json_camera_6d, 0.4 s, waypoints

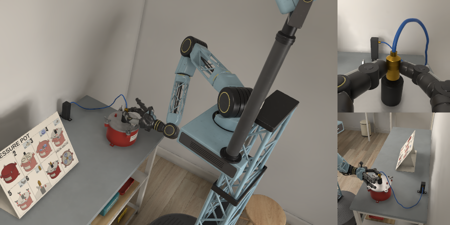R -230 -2 1929, -88 -37 30, 45 -45 77, 14, tips 0 -20 175, 30 103 173, 0 17 177, -30 94 176. Camera 1355, 23 -78 -58
{"arm": {"position": [-0.230, -0.002, 1.929], "rotation": [0.149, -0.812, -0.564, 0.453, -0.451, 0.769], "gripper": 0.014, "thumb": [0.000, -0.020, 0.175], "index": [0.030, 0.103, 0.173], "middle": [0.000, 0.017, 0.177], "ring": [-0.030, 0.094, 0.176]}}

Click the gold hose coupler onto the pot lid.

{"arm": {"position": [-0.233, 0.005, 1.935], "rotation": [0.146, -0.813, -0.563, 0.453, -0.451, 0.769], "gripper": 0.000, "thumb": [0.000, 0.008, 0.160], "index": [0.030, 0.108, 0.170], "middle": [0.000, -0.027, 0.151], "ring": [-0.030, 0.094, 0.176]}}
